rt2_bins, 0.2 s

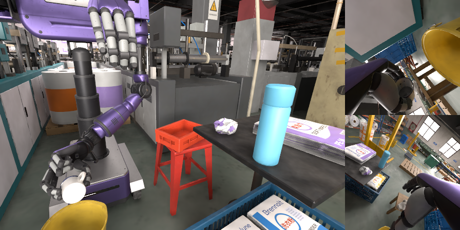R 650 129 983, 0 0 -100, 100 0 0, 168, tips 26 -18 216, 37 182 218, 7 183 219, -22 184 213, -49 181 180. L 601 -107 474, 97 18 -14, -18 98 1, 73, tips 26 -30 218, 42 -129 219, 11 -130 219, -18 -75 98, -39 -73 89. Camera 1311 -7 993, -84 44 -31, 45 89 2

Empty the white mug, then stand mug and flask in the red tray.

0 128 128 128 128 128 128 0 128 128 128 128 128 128 128 128 128 128 128 128 128 128 128 133 129 127 124 157 128 167 128 128 128 128 128 128 128 128 128 128 128 128 128 128 128
